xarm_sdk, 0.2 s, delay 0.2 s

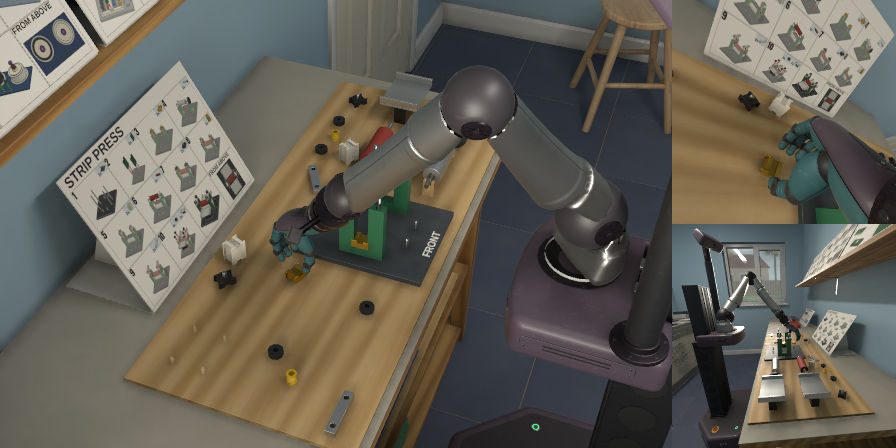R 557 76 53, 0 0 -100, 94 -33 0, 40, tips 15 19 124, 21 75 125, 4 75 126, -13 75 122, -27 77 109. Base. Camera 15 1202 1237, 28 -70 -66, -93 -38 0
arm.set_servo_cartesian([557.0, 76.4, 53.1, -180.0, -0.2, 70.8])
arm.set_gripper_position(358)
arm.move_thumb(14.7, 19.2, 124.2)
arm.move_index(21.3, 74.7, 125.3)
arm.move_middle(3.8, 74.7, 125.6)
arm.move_ring(-12.8, 75.3, 121.9)
arm.move_little(-27.4, 76.9, 108.8)
base.move(0.0, 0.0, 0.0)

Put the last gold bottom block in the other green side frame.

arm.set_servo_cartesian([556.0, 76.6, 30.9, -180.0, -0.1, 70.8])
arm.set_gripper_position(356)
arm.move_thumb(14.8, 19.2, 124.3)
arm.move_middle(3.6, 74.4, 125.5)
arm.move_ring(-12.7, 74.9, 121.8)
arm.move_little(-27.4, 77.1, 108.8)
